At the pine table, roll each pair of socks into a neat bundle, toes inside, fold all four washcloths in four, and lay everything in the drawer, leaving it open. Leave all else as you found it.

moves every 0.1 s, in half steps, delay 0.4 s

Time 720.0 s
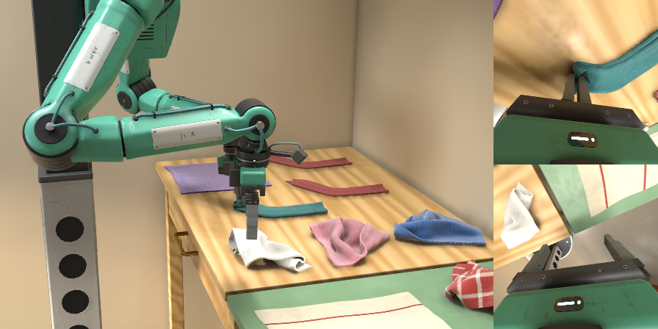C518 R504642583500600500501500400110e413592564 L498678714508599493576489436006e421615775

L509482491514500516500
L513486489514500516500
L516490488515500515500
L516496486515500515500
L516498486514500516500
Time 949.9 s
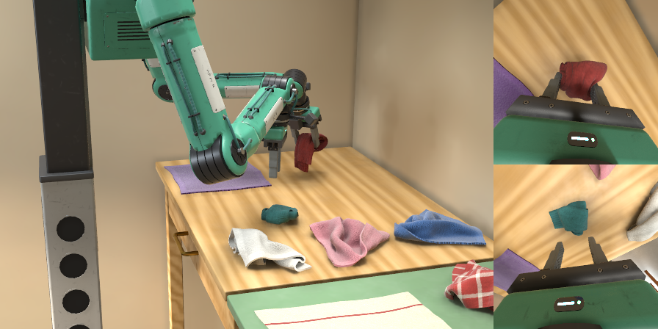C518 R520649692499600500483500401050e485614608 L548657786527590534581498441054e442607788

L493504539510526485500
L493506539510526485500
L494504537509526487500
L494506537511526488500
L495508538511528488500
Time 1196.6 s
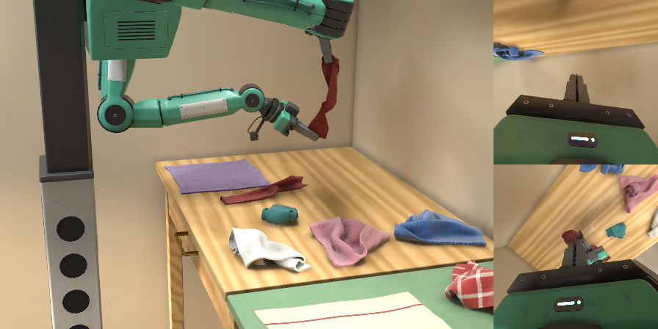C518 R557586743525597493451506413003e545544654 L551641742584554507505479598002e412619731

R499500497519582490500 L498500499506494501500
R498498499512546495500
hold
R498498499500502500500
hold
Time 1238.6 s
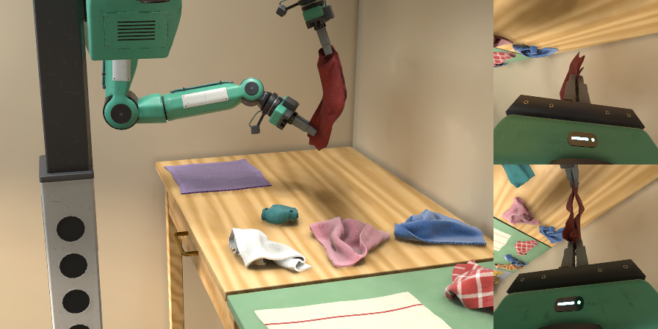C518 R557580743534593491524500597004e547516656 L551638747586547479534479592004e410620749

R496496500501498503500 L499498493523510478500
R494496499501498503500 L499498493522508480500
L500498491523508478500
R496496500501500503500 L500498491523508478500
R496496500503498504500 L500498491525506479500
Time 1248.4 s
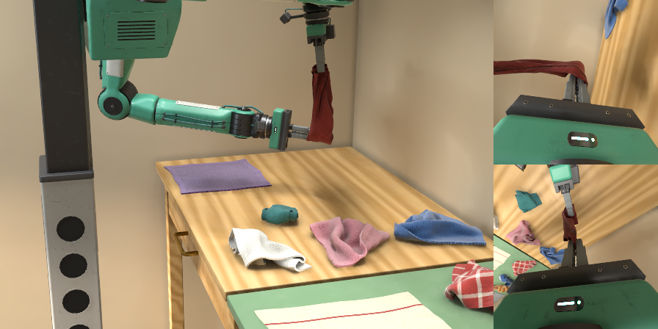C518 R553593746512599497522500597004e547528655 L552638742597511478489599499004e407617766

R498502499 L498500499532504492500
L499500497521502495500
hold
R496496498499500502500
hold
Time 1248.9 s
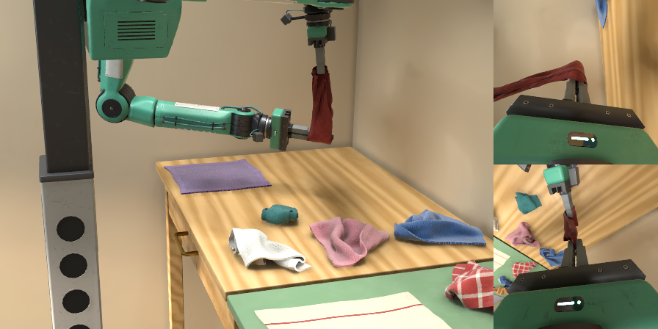C518 R553594746510599498522500597004e547529655 L552639742597510478497594533004e406618759

hold
hold
R499496497
hold
hold
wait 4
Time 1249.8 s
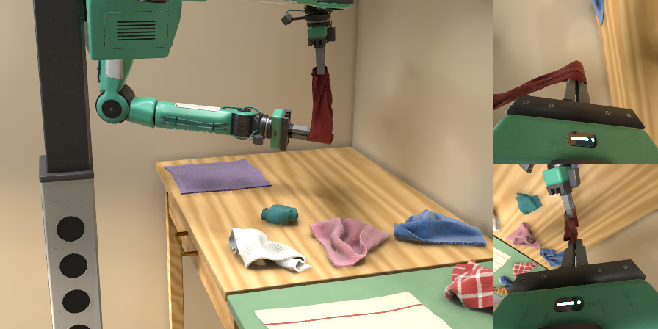C518 R553594746509600497523500597004e547530655 L552639742597510478498593536004e406618759

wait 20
L496500498502500501500
R498500499501498498500 L496498498513500498500
R497502501 L496498498526502493500
R498504499502498501500 L496500498532502492500
R499504497 L499500497532504492500
R499504497 L499500497533504493500
R498504499 L499498497533504493500
R497504501499500502500 L498498499533502493500
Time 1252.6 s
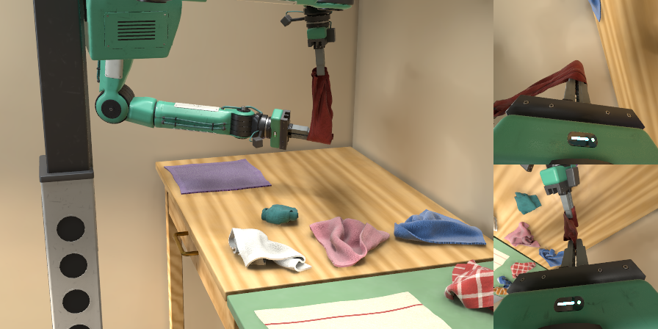C518 R553595747510600498522500598004e547530655 L551639742597510478502587550004e406618757

R497504501 L498498499533502493500
R498504499502500501500 L496498498532504492500
R496504498502500501500 L497500496532504492500
R497504496 L499500497533504493500
R498504499 L499498497533504493500
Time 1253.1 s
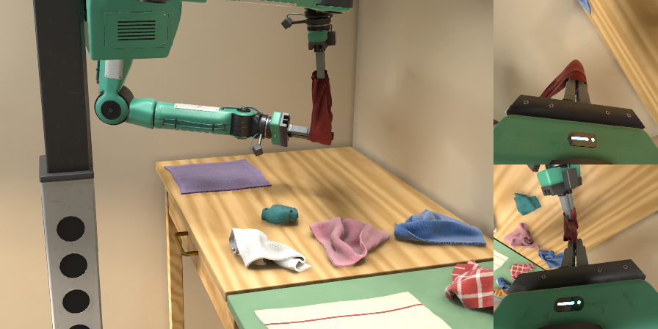C518 R553597747508600498521500598004e546532656 L552638742597511479509568573004e406619756

R498504499501500503500 L498498499533504493500
R497504501 L498498499532502492500
R498504499 L499498497532502492500
R498504499 L497500496533504493500
R500504500 L497500496534504495500
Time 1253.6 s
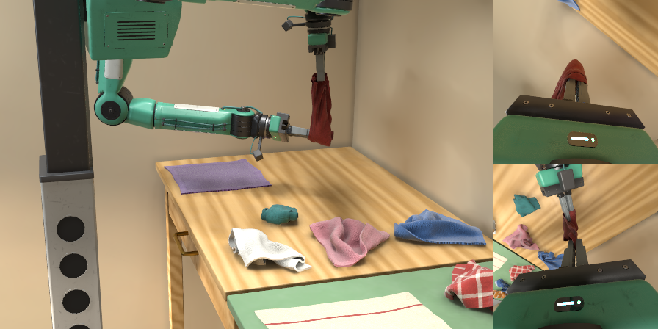C518 R553599747507600499522500598004e546533656 L551639742597511478516542589004e405619754

R500504500 L499498497532504495500e505500512
R500504500 L500498500533504493500
R500504500 L498500499533504493500
R500504500 L497498496533504493500
R500504500 L497498496532504495500
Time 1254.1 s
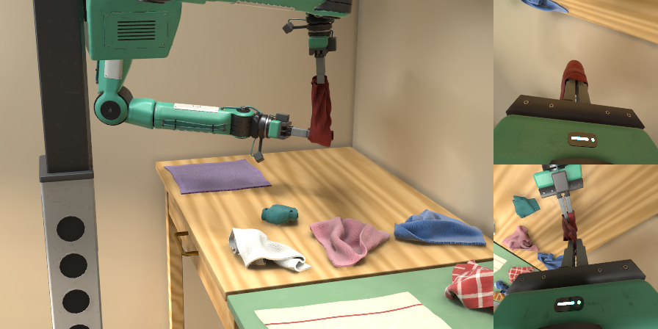C518 R553601748507600499522500598004e546534656 L552639742597512478520513597004e406619755

R500504500 L499498497532504495500
R500506500 L498498499532504495500
R499508497 L498498499533504493500
R499508497 L497500496533506493500
R498508499 L499500497532506495500
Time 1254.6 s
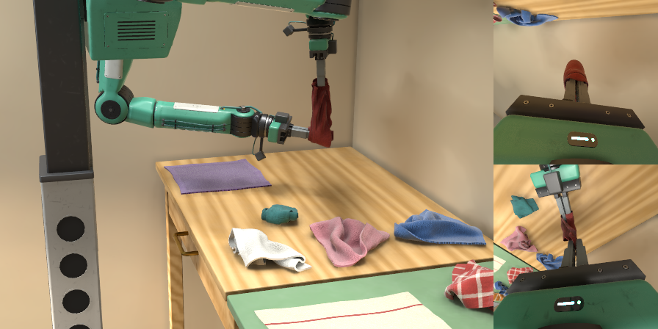C518 R553603749507600499522500598004e545535657 L552639742597513478524482595004e406618758

R498506499 L499498497531504494500
R499502497 L497498496520502497500
hold
hold
L498498499501500498500
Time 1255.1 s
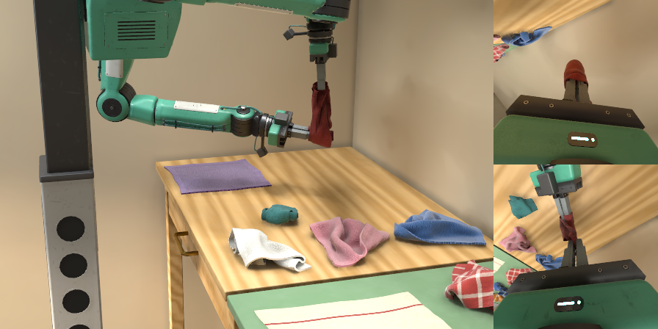C518 R554606749507600499522500598004e545537658 L552639742597514478526454585004e406618763

L498498499
hold
hold
hold
hold
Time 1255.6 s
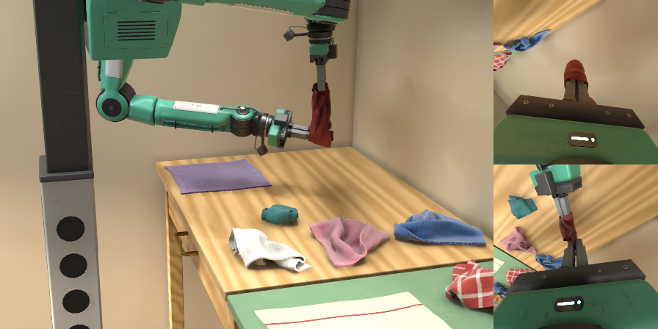C518 R554606749507600499522500598004e545537658 L551639742597514478526451583004e406617763

L500498496
hold
L499498497
hold
hold
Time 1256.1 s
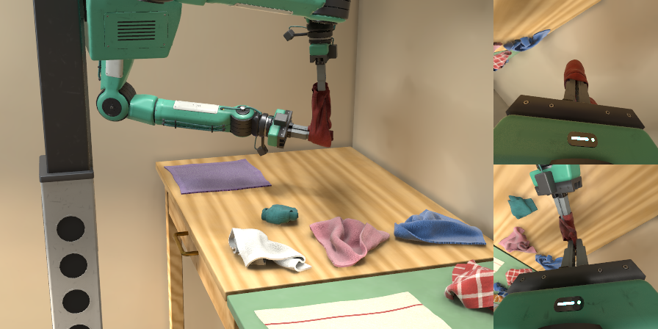C518 R554606749507600499522500598004e545537658 L551639742597514478526451583004e406618763

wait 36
R498502499 L498498499514502499500
R498506499 L498498499530504495500
R498508499e498500508 L499498497535506494500
R500506500 L499498497534506495500
R499506502 L498498499534506495500
R498506499501500503500 L497498496534506495500
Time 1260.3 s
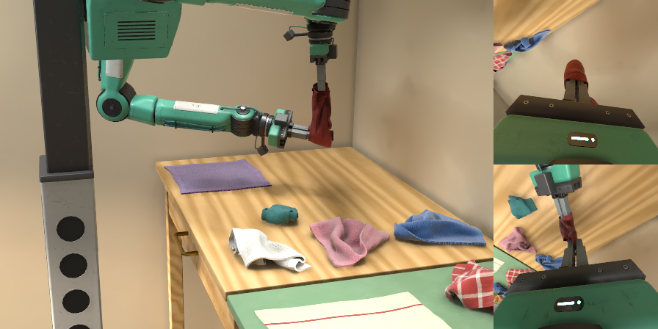C518 R554607749507600499522500598004e545538658 L552639742597515478526445579004e406618761

R500506500 L499498497533506493500
R500506500 L499498497533506493500
R499508502 L498498499533506493500
R498508504 L496498498532506495500
R498508504 L499498497532506495500
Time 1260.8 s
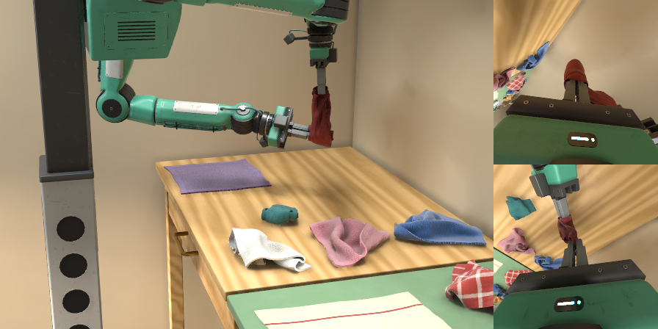C518 R554609750506600499522500598004e544538659 L552638742596517478527422557003e406618762

R499508502 L499498497533506493500
R502510501 L499498497533506493500
R499512502501500503500 L499498497533506493500
R497512501 L499498497535506494500
R497510501 L497498496532506495500
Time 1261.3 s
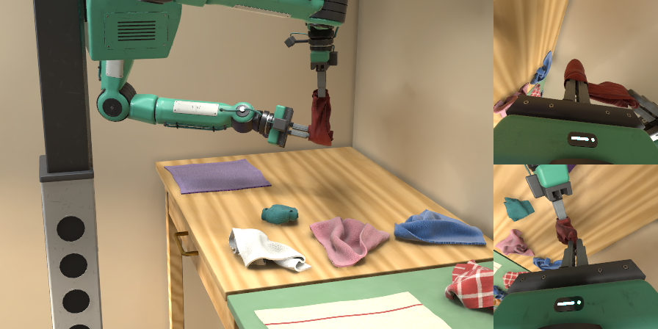C518 R554612751505600499522500598004e543540660 L552638742596518478524408529003e407618764

R497510501 L497498496532506495500
R497512501 L498498499533506493500
R497514501 L498498499533508493500
R498512499 L499498497532508495500
R498512499 L499498497532506495500e505500496
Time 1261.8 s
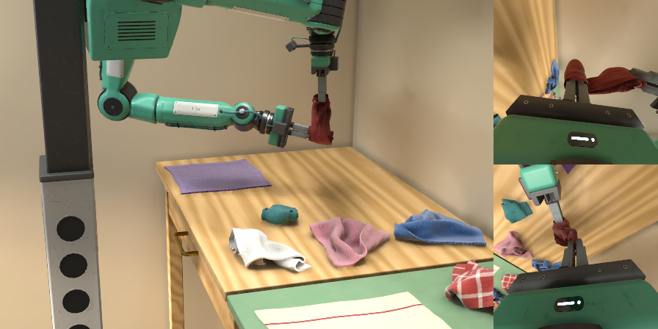C518 R554615752504600499522500598004e542542662 L552639742596520478520402498003e407617765

R497510496 L497498496531506494500e503502490
R497506496 L497498496521504495500
hold
hold
hold
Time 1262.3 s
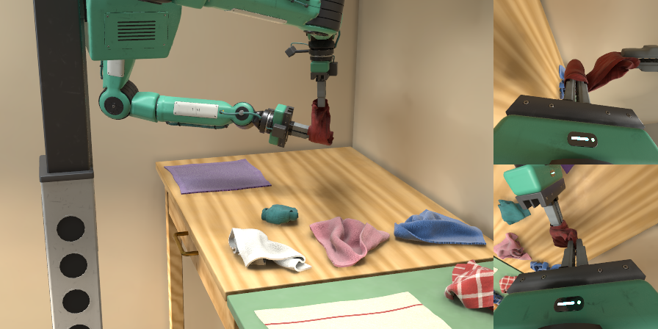C518 R554619753504600499522500598004e541545663 L552639742595521478513406468003e407617766

hold
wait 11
R496506498501500503500 L498498492
R496514500 L496498486
R496520500 L495498484
R496520500500498500500 L495498484
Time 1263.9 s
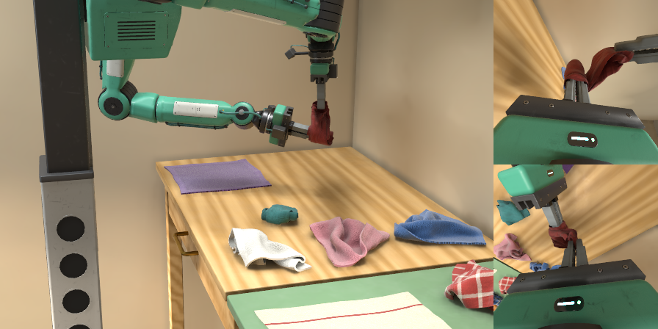C518 R554620753504600499522500598004e541545663 L552639742595521479512408462003e407617765

R496520500 L495498484
R495520497 L495498484
R494522494 L495498484
R493522492 L495498484
R492520489e498508499 L495498484
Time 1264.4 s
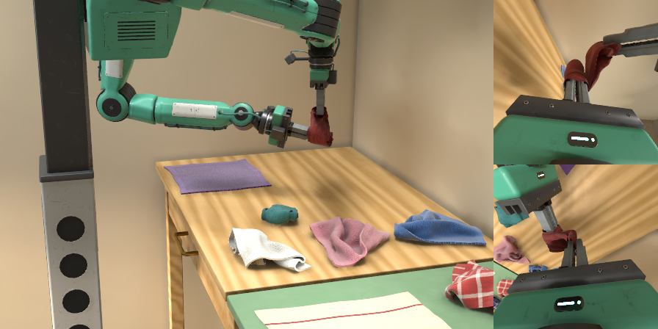C518 R554625754503600499522500598004e539548664 L551639739595521479512408462003e406618762

R492518489e499506497 L495498484
R495510493
R496504495
hold
hold
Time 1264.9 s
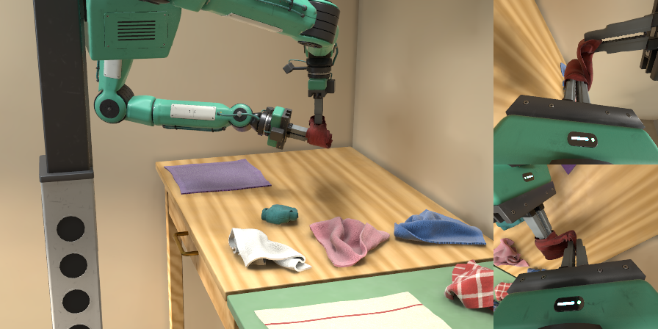C518 R552631752503600499522500598004e539551664 L550639735595521479512408462003e405618759

R498498499502500501510
R498498499502500501508
hold
hold
hold
hold
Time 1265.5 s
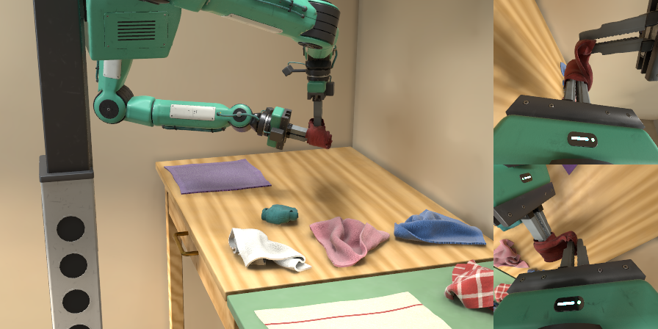C518 R552632752502600499521500598014e539551663 L550639735595521479512408462003e405618758

L497500489
L493500478
L493502474
L493502474
L493502476e498502474
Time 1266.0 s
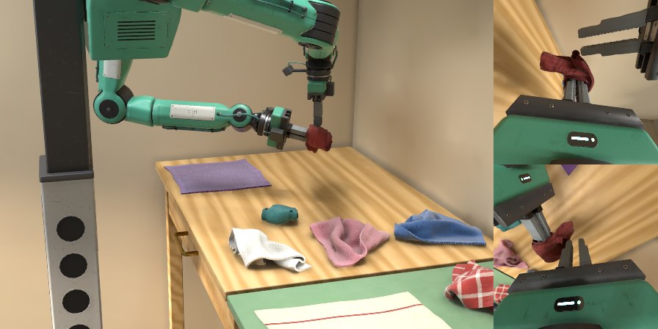C518 R552632752502600500521500598012e539551663 L550639735595521478512408462003e405618757

L493502476e497502471
L493502476e499502477
L494502477e500500479
L494502477e500500479
L493502476e499500481
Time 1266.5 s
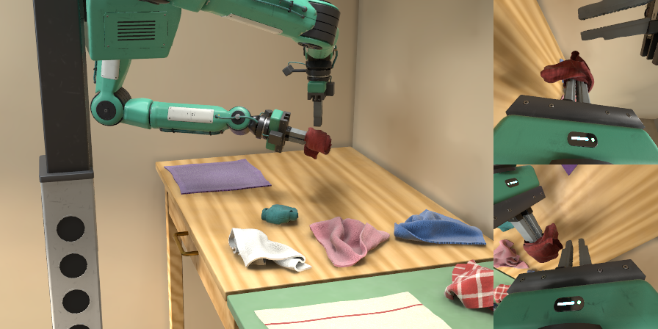C518 R552632752502600500522500598012e539551663 L549640728595521478512408462003e403619750

L493502476e499502481
L493502478e500500482
L494502486e501500489
Le504500497
L499498497
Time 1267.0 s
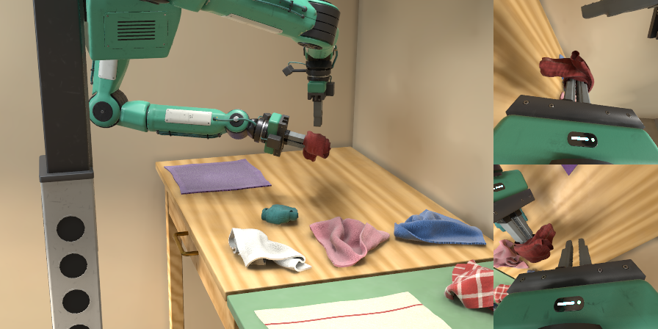C518 R552632752502600500521500598012e539551663 L547641723595521478512408462003e403619746

hold
hold
hold
L498498499
hold
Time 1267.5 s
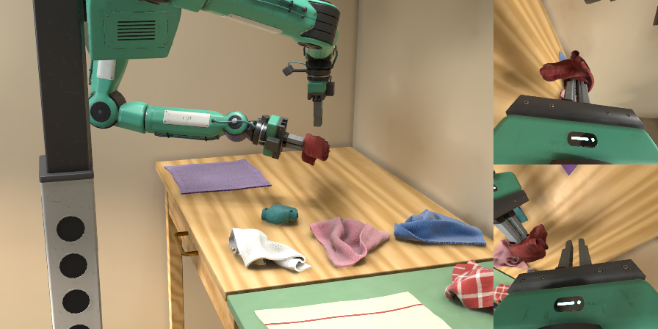C518 R552632752502600500521500598012e539551663 L547641720595521478512408462003e402619743

hold
hold
hold
hold
hold
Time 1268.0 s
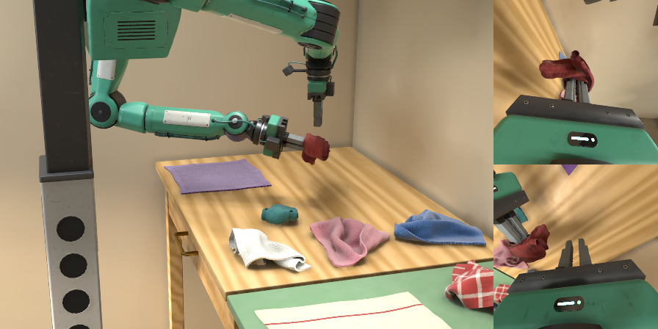C518 R552632752502600500521500598012e539551663 L547641720595521478512408462003e402619743

hold
hold
hold
hold
hold
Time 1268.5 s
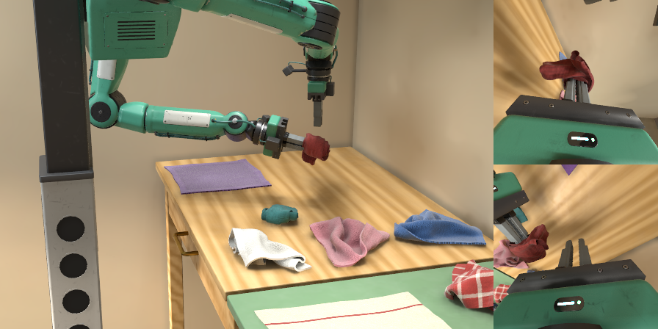C518 R552632752502600500521500598012e539551663 L547641720595521478512408462003e402619743

hold
hold
hold
hold
hold
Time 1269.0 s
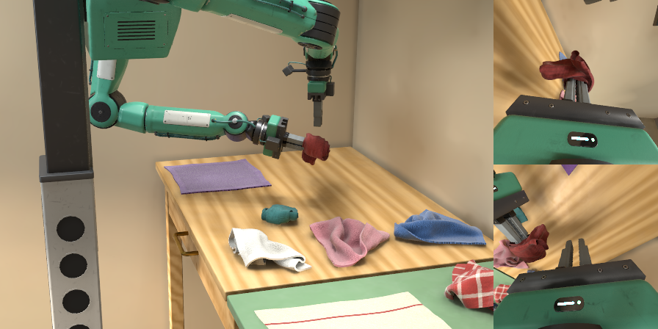C518 R552632752502600500521500598012e539551663 L547641720595521478512408462003e402619743

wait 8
R513496493500502500503 L508502489506504501500
R526496489501504503500 L517504477513506505500
R532496487503504504496 L521506473517506507500
R531496485503502504500 L519508474517506507500
R529496484501502503500 L518508475515508506500
R525496486500504504500 L517510477515508506500
R521498486 L517512480516508504500
R520498483503502504500 L517512480516508504500
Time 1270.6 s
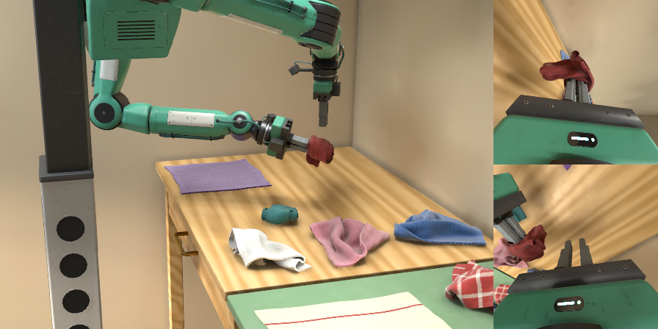C518 R558632750500600500524499597009e539552661 L550643716594526477513412454003e407619738

R517498482503504504500 L515512481515508506500
R514496478501504503503 L514514482513508505500
R509498478501502503503 L515516485514510503500
R509498480501502503495 L514518487516510504500
R507502479 L514520487516510504500
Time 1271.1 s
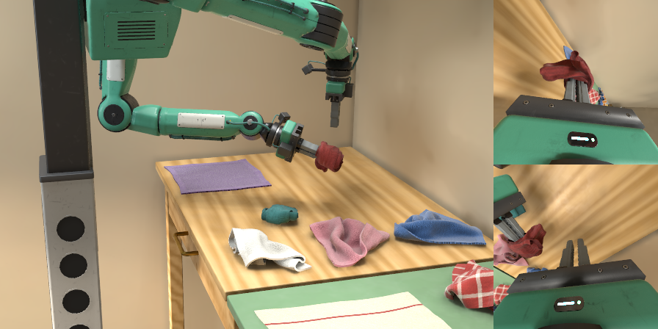C518 R565632746497600501526500597009e540552659 L556646711590534474513420441003e414620735

R508502477 L513522484516512504500
R506504476502502501500e506498485 L512524486514512503500e533500511
R507506479 L513526489514510503500e531500510
R508506477499502502500 L510526490512508502500e531500514
R506508476499502502500 L507526495508508502500e527500517
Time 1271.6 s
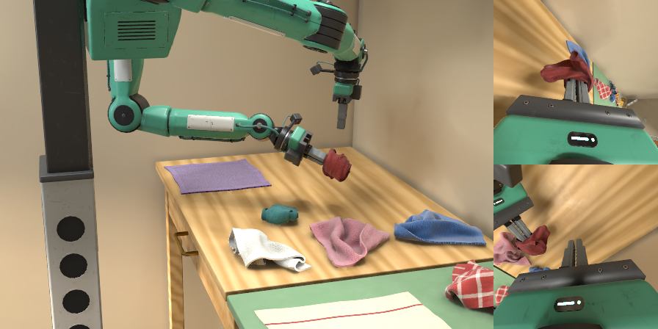C518 R568632741495600502528500596004e542553654 L560651707586541471511430430003e421620738

R506510476 L505526498504506502500e523498517
R504512475502502501500 L503528499504504502500e520498517
R505512473501502503500 L499530502
R507512474 L500530504501502503500
R507514474 L500528504
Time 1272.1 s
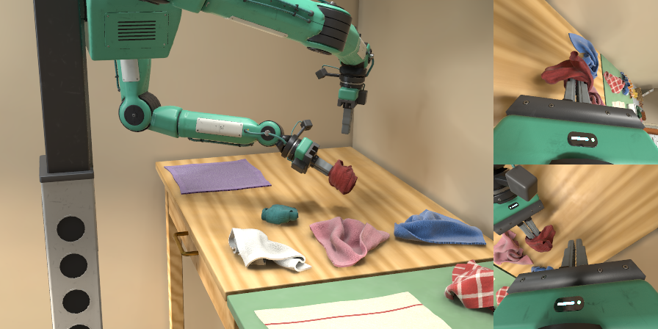C518 R570634736493600502530500595004e543553650 L563658705583546469506437423003e427620740

R504516475502502501495 L502524505501502503500
R505516473501502503500 L502522513
R506516472 L504520518502498501500
R505518473500502500500 L504518522
R505520473502502501500 L507514526502498501500
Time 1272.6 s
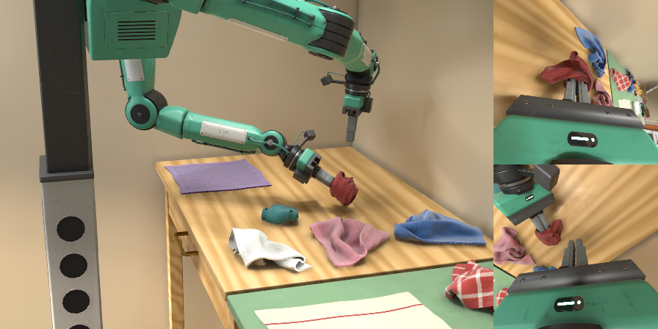C518 R573638728492600503531500595004e544555643 L564667706581548468506438422003e431620746

R506520472501502503500 L507514526
R506520472 L505512525502498501500
R506522472500502500500 L507512526500496500500
R503520472500502500500 L507508524
R500512482 L503504515
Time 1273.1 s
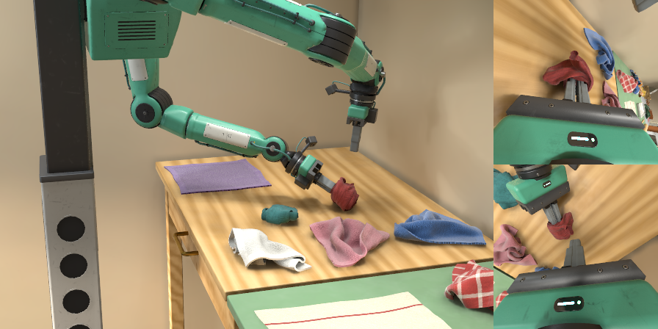C518 R575644721490599504533500594000e544558638 L566672712581550469508439421003e434619750

hold
hold
hold
hold
hold
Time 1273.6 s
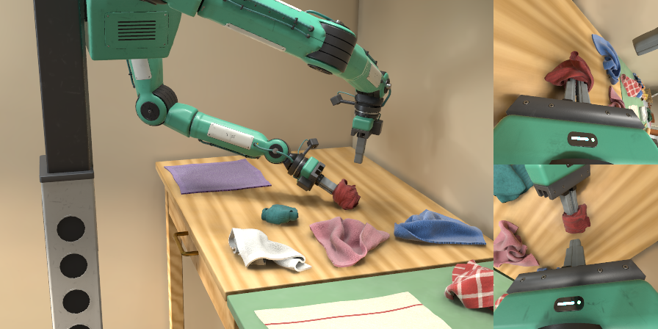C518 R577649715489599504534500594000e543561635 L568675717582550470509438422003e436619754

R499498502
hold
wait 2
R496500498
R496504498
R496508500
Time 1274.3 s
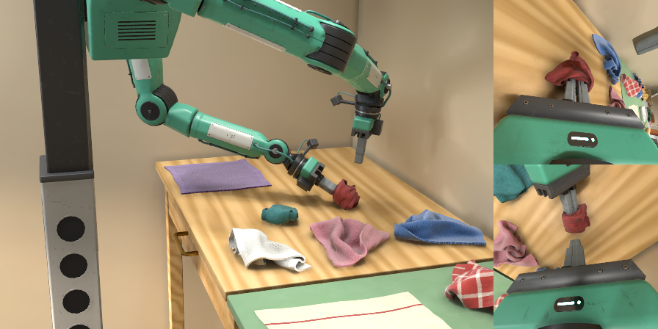C518 R577649716489599504534500594000e543561635 L567675717582550470509438422003e436619754

R495508502
R495508502
R496508500502500501500
R496510500
R496510500e498504512
R496510500e498502512
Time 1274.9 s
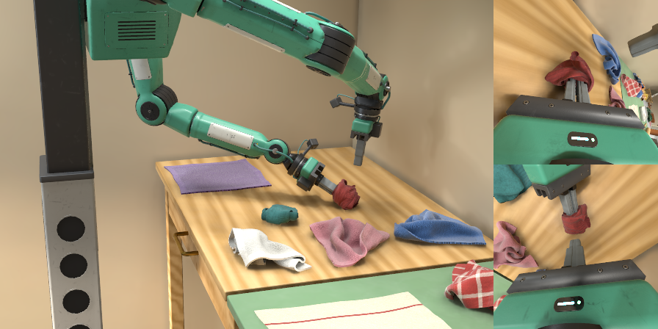C518 R576651716489599504534500594000e543562636 L567675717582550470509438422003e436619754

R498508499
R496508500
R496510500
R496510500
R496510500
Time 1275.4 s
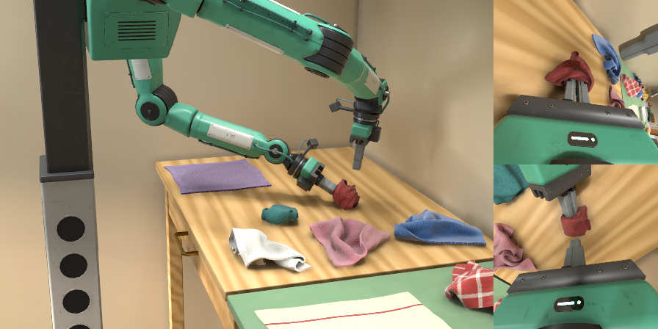C518 R576654716489599504534500594000e542563637 L567675717582550470509438422003e436619754

R496508500
R496508500
R495508502
R495508502
R496510500499500502500
